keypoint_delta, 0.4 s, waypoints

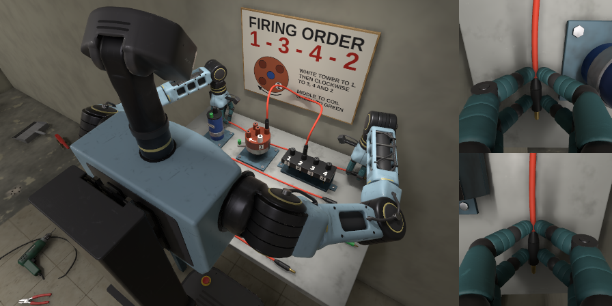R 369 772 622, -5 100 5, 58 -1 82, 1, tips 18 -10 131, 19 6 131, -19 9 130, -19 -14 130. L -77 771 935, 6 100 -4, -57 0 -82, 1, tips 18 9 132, 19 -8 132, -19 -10 131, -19 13 131. Base. Camera 799, -5 72 69, 100 7 0

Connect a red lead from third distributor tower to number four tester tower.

R529437468420463582418463572t500518491i500474484m500478488r500524488 L478437503604463454595463449t500481491i500527484m500526486r500474486 B500500500
